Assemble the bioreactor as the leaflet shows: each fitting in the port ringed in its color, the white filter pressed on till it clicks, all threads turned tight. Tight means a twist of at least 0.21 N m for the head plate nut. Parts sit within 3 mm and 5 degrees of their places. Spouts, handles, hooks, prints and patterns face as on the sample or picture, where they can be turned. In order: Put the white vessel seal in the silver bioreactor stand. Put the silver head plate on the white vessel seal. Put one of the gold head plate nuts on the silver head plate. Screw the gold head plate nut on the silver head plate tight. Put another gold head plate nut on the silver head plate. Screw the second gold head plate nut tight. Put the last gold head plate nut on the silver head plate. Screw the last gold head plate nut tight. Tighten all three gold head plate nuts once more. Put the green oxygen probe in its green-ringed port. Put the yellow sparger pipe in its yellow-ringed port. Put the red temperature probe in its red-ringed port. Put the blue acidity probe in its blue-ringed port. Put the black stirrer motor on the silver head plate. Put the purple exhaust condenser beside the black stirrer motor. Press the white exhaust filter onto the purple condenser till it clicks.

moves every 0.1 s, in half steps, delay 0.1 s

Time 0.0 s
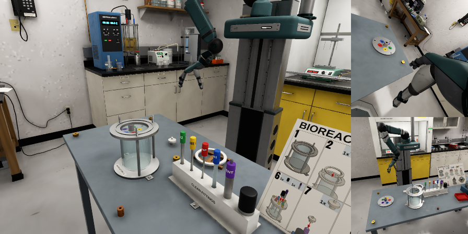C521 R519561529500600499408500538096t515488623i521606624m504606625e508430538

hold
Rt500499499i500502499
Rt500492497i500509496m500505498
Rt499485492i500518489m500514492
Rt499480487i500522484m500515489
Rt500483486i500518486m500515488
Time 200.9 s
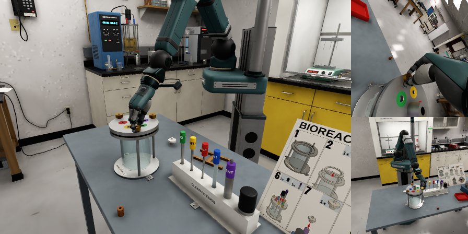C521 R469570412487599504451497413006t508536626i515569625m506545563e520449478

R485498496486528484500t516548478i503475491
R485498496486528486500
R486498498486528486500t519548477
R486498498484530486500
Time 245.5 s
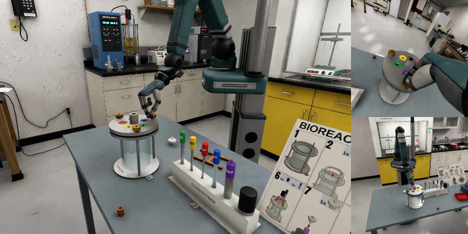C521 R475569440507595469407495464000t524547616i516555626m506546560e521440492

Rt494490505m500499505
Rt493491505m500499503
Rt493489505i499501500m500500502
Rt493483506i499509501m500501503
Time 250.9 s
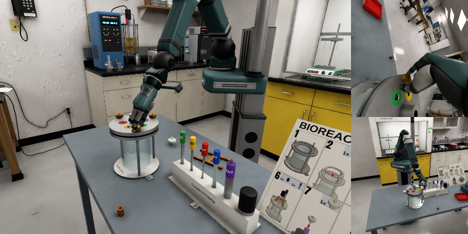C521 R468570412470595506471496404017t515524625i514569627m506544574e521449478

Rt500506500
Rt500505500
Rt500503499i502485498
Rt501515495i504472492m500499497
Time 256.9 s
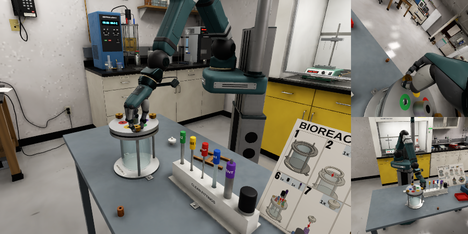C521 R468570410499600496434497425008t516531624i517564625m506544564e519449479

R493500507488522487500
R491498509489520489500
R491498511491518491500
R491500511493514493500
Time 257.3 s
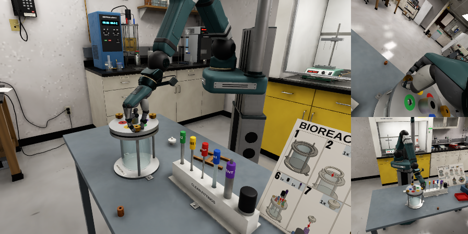C521 R468570410505599489425497434008t514531624i516563625m506545563e519449479

hold
Rt507530487
hold
hold
R489498511496508497500
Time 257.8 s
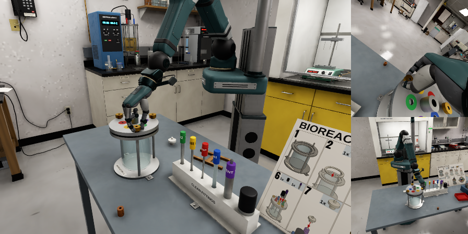C521 R468570410507599486422497437008t514531624i516563625m506545563e519449479

R489500511491514495500
R490500513489518493500
R490500513489520491500
R490500513489518491500
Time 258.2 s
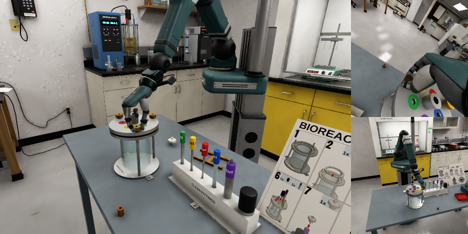C521 R468570410509597479417496445008t513531624i516563625m506545563e518449479

R490500515491514495500
R490500515494510497500t510530487
hold
hold
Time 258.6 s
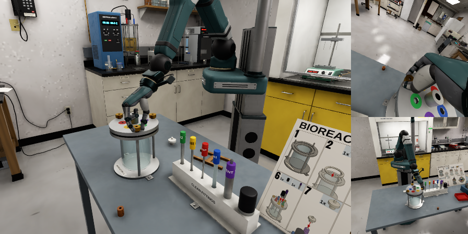C521 R468570410511596473413496451008t512531623i516563625m506545563e518449479

R498500502500500500500
hold
Rt499525489i505473487
R500498516t497511496
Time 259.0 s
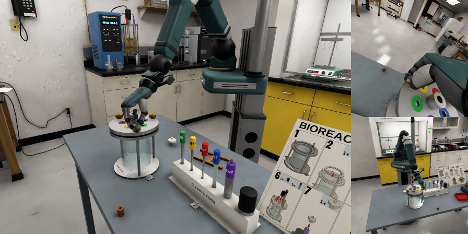C521 R468570408511596473413496451000t523550617i517554622m506545563e518450479

Rt496511495
Rt496512494i504477488
hold
Rt496508494i503480490
Rt495494500i500494497m500500502
Rt494475505i498513503m500499507
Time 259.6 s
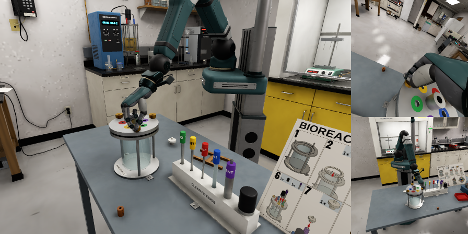C521 R467570408511596473413496451000t523551617i517554623m506545563e518450479

Rt493467505i497522504m500499510
Rt492466506i498522504
Rt488470504m500500505
Rt495490501i499503500
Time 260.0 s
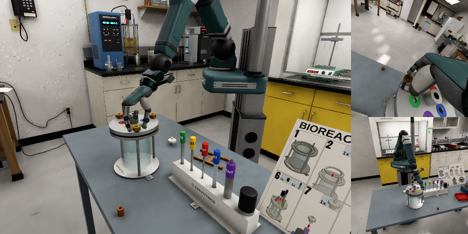C521 R468570410511596473413496452024t517520623i515576627m506544573e518449480

R502500498t499501501
R502498500t502506501
Ri500499500
Rt501503500
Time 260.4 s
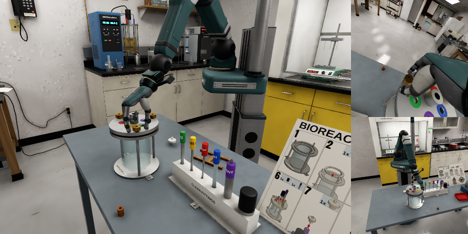C521 R468570410511596473413496451027t515518624i514576627m506544574e518450479

Rt500502500
R500500502
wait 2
R495480505
R491462509502500502500
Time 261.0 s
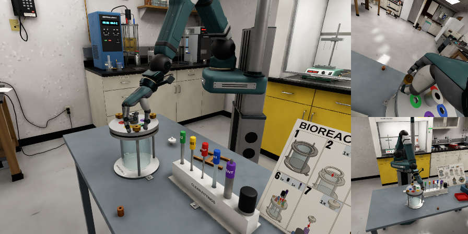C521 R468570410511596473413496451025t515520624i514576627m506544574e518450479

R495462509509490505500
R500470500515480508500
R499478496518474512500
R499482496520472512500
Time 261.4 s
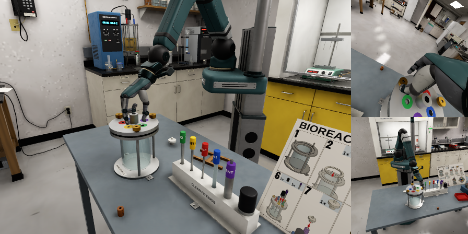C521 R467563411509598480417496445024t515520624i514576627m506544574e521445483

R502480498520472512500
R504482498517474510500
R501486496513478508500
R502490498511484507500
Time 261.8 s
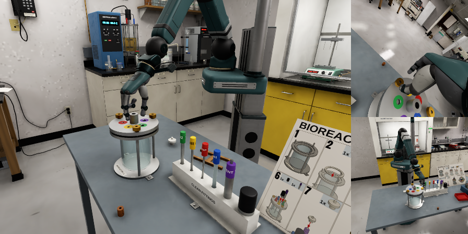C521 R467559411502600496431499427024t515520624i514576627m506544574e523444484

hold
R500498500
R500498500500500500500
R500500500
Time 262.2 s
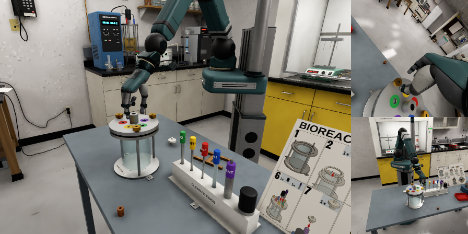C521 R467558411500600500436500424024t515520624i514576627m506544574e523444484

hold
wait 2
R513498508500498500500
R529496519
R542494529500498500500
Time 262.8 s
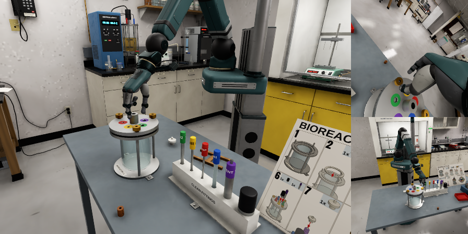C521 R469558412500600500436500423024t515520624i514576627m506544574e524443485

R548494532500496500500
R542496527500496500500
R531498518
R517498510
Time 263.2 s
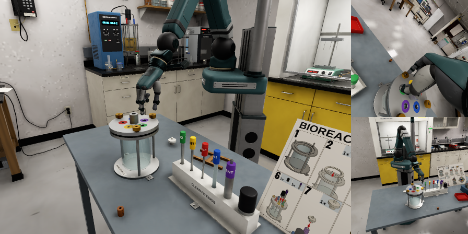C521 R478557419500600500438500422024t515520624i514576627m506544574e529438489

hold
hold
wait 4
Rt500497501i500505501m500500504
Rt500487502i502515500m499503520
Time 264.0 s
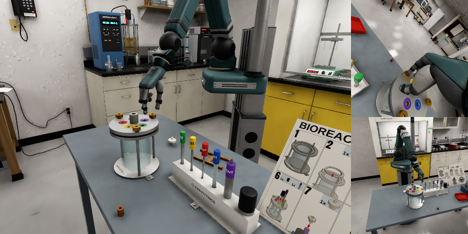C521 R479556419500600500438500422024t515520624i514576627m506544574e530438490

R500500500t500476501i505524498m498524542
Rt500473498i505524496m499554545
Rt500480497i506517496m499554528
Ri505508498m502540508
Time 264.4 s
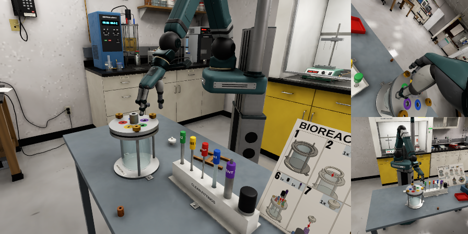C521 R479556419500600500438500422069t515498626i518599626m504565617e530438490

Rm502518500
Ri502500500
R500496500t500505501i501491502m501493500
R500482500t500511501i500488502m500488500
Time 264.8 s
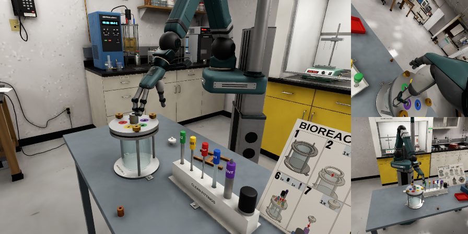C521 R479556419500600500438500422096t515488623i524607624m506606625e530437490

R508468499500498500500t500515501i500486501m500488500
R537476489500492500500t500513500i500488500m500488500
R568496481500484500500t500512500i500489500m500488500
R586518475500480500500t500512500i500489500m500488500
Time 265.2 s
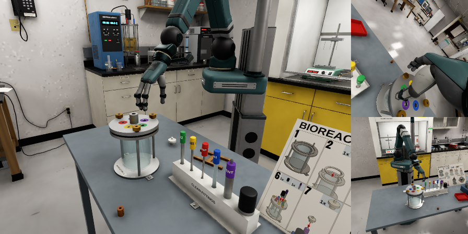C521 R485552418500600500441500419070t515504624i524589625m506589625e535435492

R589534473500480500500t500513500i500489500m500488500
R582544476500482500500t500511500i500489500m500488500
R572548479500484500500t500510500i500489500m500493500
R548546484500490500500t500502500i500495500m500495500
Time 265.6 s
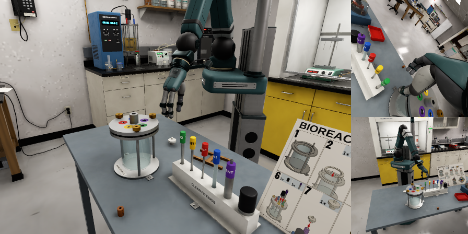C521 R500558413500600500452500412045t515517624i524577626m506576625e537436488

R523536493t500502500i500496500m500497500
R510520497t500499500m500499500
R504506499500500500500t500510498i500494499m500495498
R502500500t500503500i500499500m500499500
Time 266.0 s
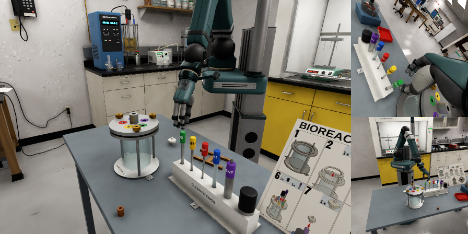C521 R507566411500600500457500410035t515521624i524571626m506571625e537439482

Rt501510498i500495499m500495499
R500500500500500500500t500498501i500502500m500501501
hold
hold
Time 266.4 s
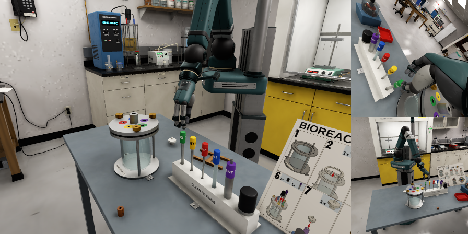C521 R507566411500600500457500410026t516527624i524568625m506568625e537440482

R498510502
R497522504
R496532502500502500500
R498534502
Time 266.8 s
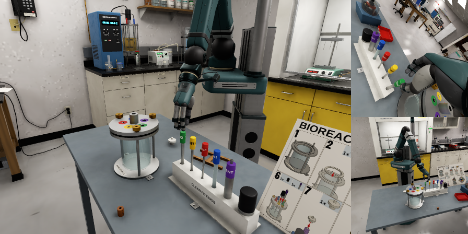C521 R506568412500600500457500410030t515524625i524570625m506569625e536441481

R498530502
R500524502
hold
R500502500
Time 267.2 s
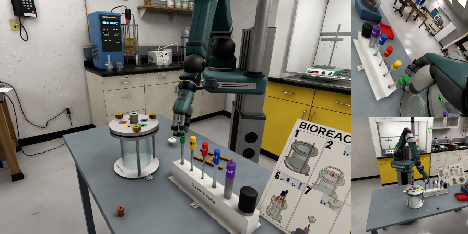C521 R506575412500600500456500410030t515524625i524570625m506569625e533444476

hold
R500500500
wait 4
Rt500506500i500496500m500495500
hold
Rt500506500i500496500m500495500
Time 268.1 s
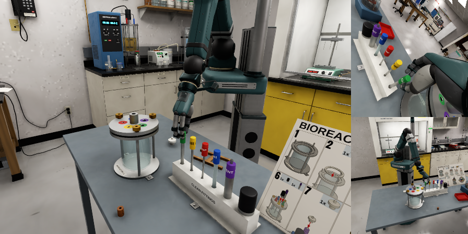C521 R506576412500600500456500410028t515525625i524569625m506568625e533445476

Rt500505500i500496500m500495500
Rt500504500i500496500m500495500
Rt500505500i500496500m500495500
Rt500501500i500496500m500499500
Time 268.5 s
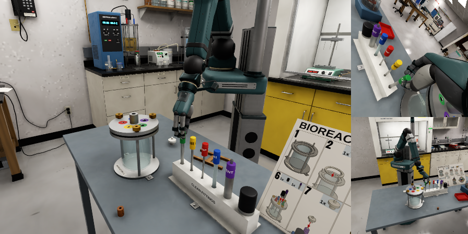C521 R506575412500600500456500410015t515532625i524563625m506562626e533445476

Ri500496500
Rt500502499i500499500m500498499
Rt500509497i500499499m500495498
Rt501514496i499497498m500493497
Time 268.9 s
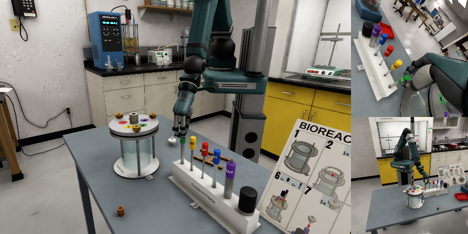C521 R506575412500600500456500410014t515532625i524560626m506561626e533445476

Ri499495498
hold
hold
Rt500512496m499493497
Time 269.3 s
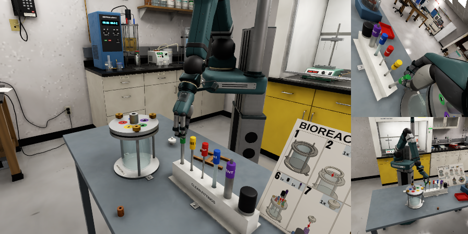C521 R506576412500600500456500410011t516534624i524561625m507560625e533445476

hold
Rt501513496i499494498
hold
Rm500492497
Rt501513496
Rt501514496
R500496500
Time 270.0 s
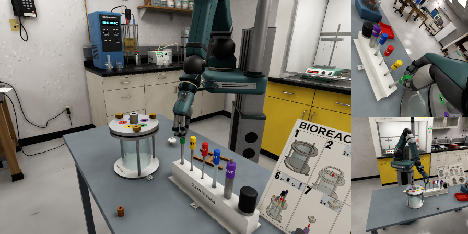C521 R506576412500600500456500410011t516535624i524561625m506560625e533445476

R500480500t501515495i499493498
R500458500
R502436500
R500420500t501515495m500491496
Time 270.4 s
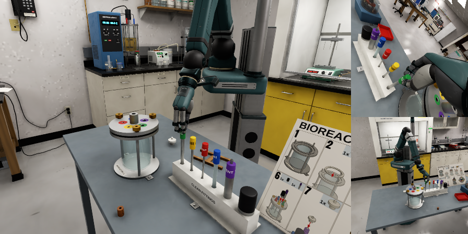C521 R506569412500600500456500410010t516535624i524561625m506560626e535442479

R496408502
R489404505500502500500
R475404509500506500500
R459408513498510500500
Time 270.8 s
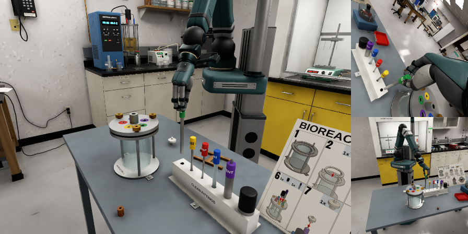C521 R505549412500600500455500411010t516535624i524560625m507560626e541434492

R444414517498514500500
R434422520498516500500
R427430525498516502500
R419438528500518502500
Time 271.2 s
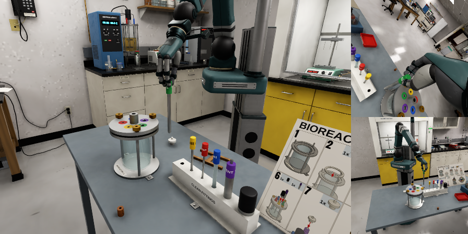C521 R492531416499600498446498416010t516535624i524560625m507560626e544429504

R415442529500518502500
R417450529498518502500
R431480525498514502500
R448514519498510502500
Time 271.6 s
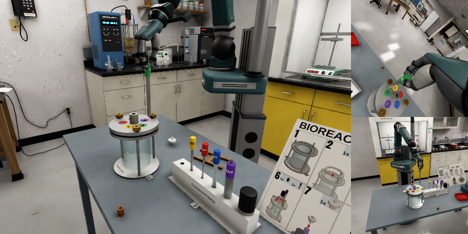C521 R475520422498600497435497424010t516535624i524560625m507560626e543428508

R469532510
R489536505500502500500
R499522504
hold
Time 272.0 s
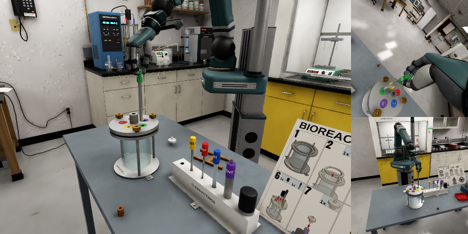C521 R470526423498600497432496426010t516535624i524560625m507560626e539430505

hold
R500500500
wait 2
R503506506t501517494i498492497
R503512510m499490496
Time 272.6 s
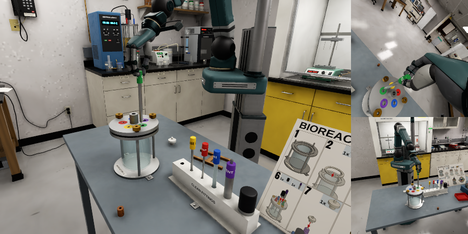C521 R470527424498600497432496426010t516535624i524560625m507560626e539430505

R503516506
R500516502t501518494
R500518500500500500500
R500520500
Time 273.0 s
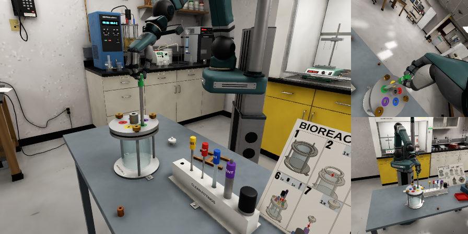C521 R470530425497600497432496426010t516535624i524560625m507560626e538430504

R500530500
R500546500502498500500
R500556498
R499558496
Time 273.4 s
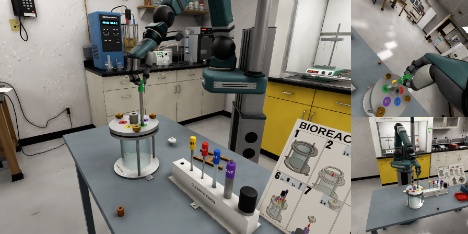C521 R470536425497600497433496426010t516535624i524560625m507560626e536431502

R500558498502500498500
R500562500
R500564500
R502566500502498500500
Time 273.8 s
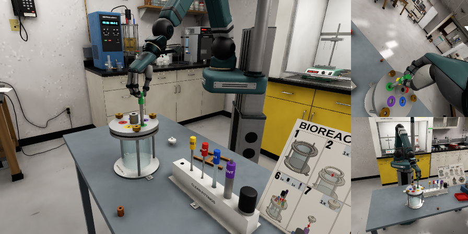C521 R470546424498600498433497426010t516535624i524560625m507560626e531435496

R502566502
R500566502
R500556500
R500546500
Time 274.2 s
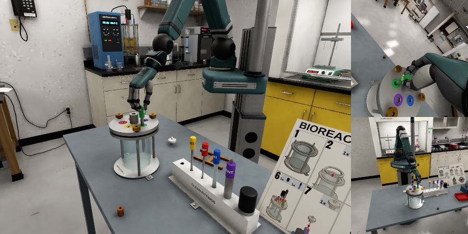C521 R470559424498600499434498425010t516535624i524560625m507560626e526439490

R500536502
R500530502
hold
R500512500
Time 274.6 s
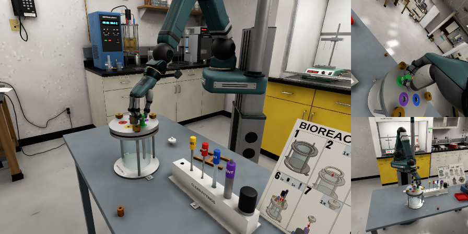C521 R470566424498600499433497425010t516535624i524560625m507560625e522442487

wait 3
R500508500t501509497i499496499m500495498
R500504500t500501500i500500501m500499500
Rt500498500i500502500m500502500
Rt500496500i500504500m500504500
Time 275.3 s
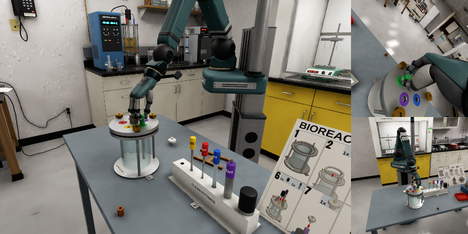C521 R470566424498600499434498425012t516533625i524561625m507560626e522443487

Rt500494500i500506500m500507500
Rt500494500i500507500m500506500
R500498500t499497500i500502500m500503500
Ri500499500
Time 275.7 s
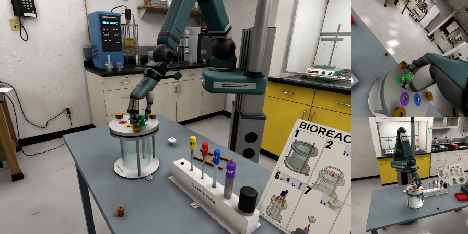C521 R470566424498600499434498425023t516528625i524567625m507566625e522443487

R500496500t500497500i500502500m500503500
R502480500t500497500
R508464497
R532460486500494500500
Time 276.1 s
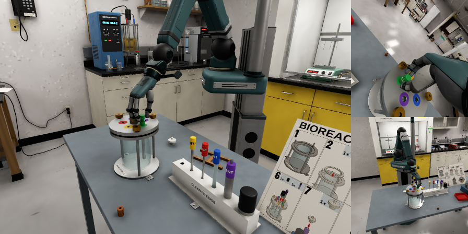C521 R470564424498600499434498425029t515525625i524569625m507569625e523442488

R559462470500486500500
R578474460502482500500
R585486457502480498500
R589492454502480498500
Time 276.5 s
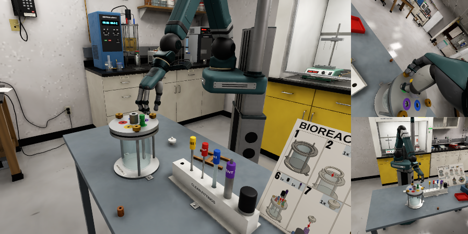C521 R481557418498600499441498420031t515524625i524570625m507570626e531437490

R593494452500478498500
R593500452500478498500
R591508454500480498500
R580526460500482498500
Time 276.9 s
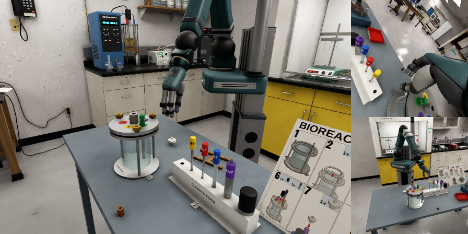C521 R500556409499600500454499411031t515524625i524570625m507570626e537437487

R566542465500486498500
R542546479500492498500
R519538490500496500500
R506520497
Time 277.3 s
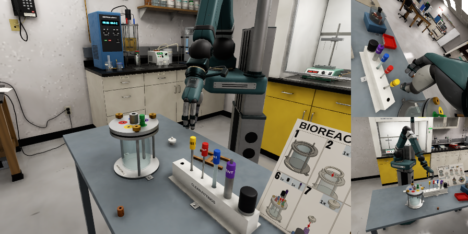C521 R514564402500600500464500407031t515524625i524570625m507570626e539441478

hold
R502500502
hold
hold
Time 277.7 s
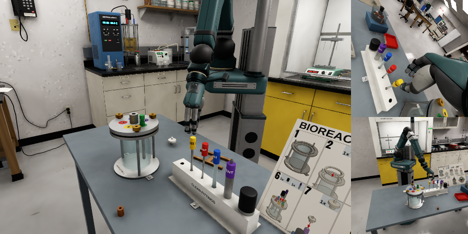C521 R514566402500600500465500406031t515524625i524570625m507570626e539442478

hold
R500512500
R500524500
R500532500
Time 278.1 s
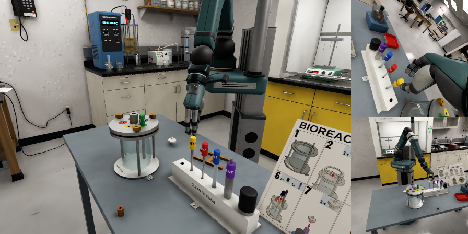C521 R514568402500600500465500406031t515524625i524570625m507570626e539442477

R500534502
R500530502
R500522500
R500512500
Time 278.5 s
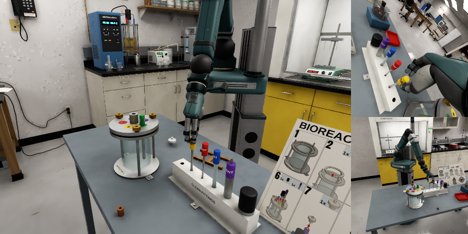C521 R514574402500600500465500406031t515524625i524570625m507570626e537446473

hold
hold
Rt500507500i500496501m500494500
hold
Rt500506500i500495500m500494500
